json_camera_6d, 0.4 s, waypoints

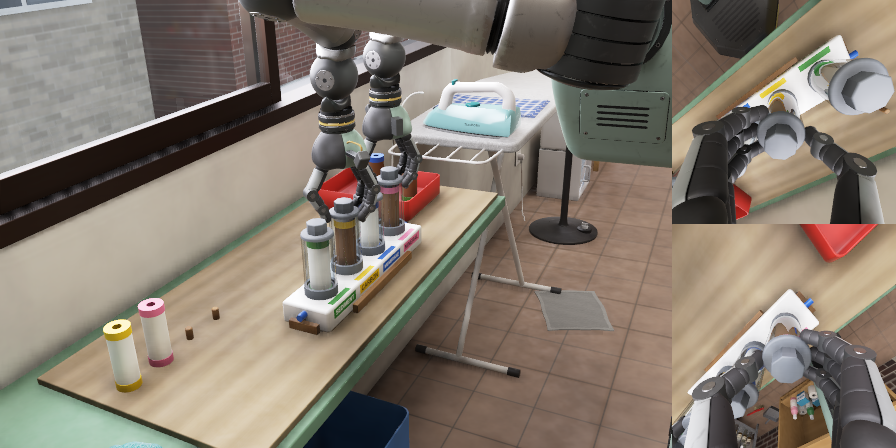R 100 -87 1302, 6 92 40, 93 -19 31, 47, tips 0 -30 144, 23 27 146, 0 35 147, -23 26 145. L 11 -22 1160, 6 92 40, -93 20 -31, 48, tips 0 30 144, 23 -26 145, 0 -36 146, -23 -27 146. Base. Camera 1424, -6 -92 -39
{"right": {"position": [0.100, -0.087, 1.302], "rotation": [-0.361, -0.349, 0.865, 0.931, -0.193, 0.311], "gripper": 0.047, "thumb": [0.000, -0.030, 0.144], "index": [0.023, 0.027, 0.146], "middle": [0.000, 0.035, 0.147], "ring": [-0.023, 0.026, 0.145]}, "left": {"position": [0.011, -0.022, 1.160], "rotation": [0.367, 0.350, -0.862, -0.928, 0.199, -0.315], "gripper": 0.048, "thumb": [0.000, 0.030, 0.144], "index": [0.023, -0.026, 0.145], "middle": [0.000, -0.036, 0.146], "ring": [-0.023, -0.027, 0.146]}, "base": [0.000, 0.000, 0.000]}

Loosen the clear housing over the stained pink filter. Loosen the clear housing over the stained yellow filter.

{"right": {"position": [0.102, -0.088, 1.300], "rotation": [-0.945, -0.080, 0.316, 0.322, -0.386, 0.864], "gripper": 0.032, "thumb": [0.000, 0.004, 0.129], "index": [0.023, 0.010, 0.141], "middle": [0.000, 0.007, 0.139], "ring": [-0.023, 0.010, 0.141]}, "left": {"position": [0.012, -0.023, 1.157], "rotation": [0.947, 0.078, -0.311, -0.316, 0.390, -0.865], "gripper": 0.033, "thumb": [0.000, -0.003, 0.130], "index": [0.023, -0.012, 0.141], "middle": [0.000, -0.008, 0.139], "ring": [-0.023, -0.010, 0.141]}, "base": [0.000, 0.000, 0.000]}
